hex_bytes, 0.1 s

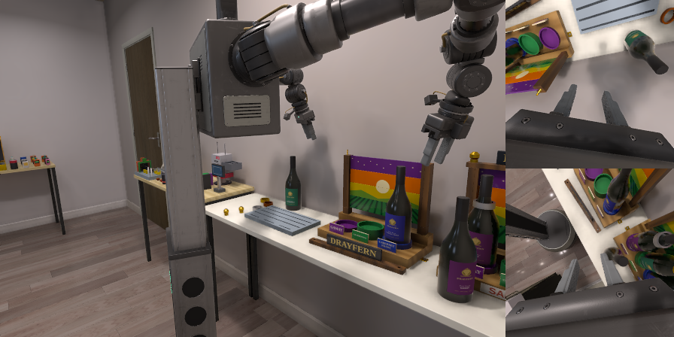R 462 148 788, -13 94 31, 92 0 39, 40. L 265 139 1425, 34 94 7, -22 1 97, 47. Base. Camera 542, -1 19 98, 100 4 0

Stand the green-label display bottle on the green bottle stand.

800800800800800800A20800800800800800800925800800800
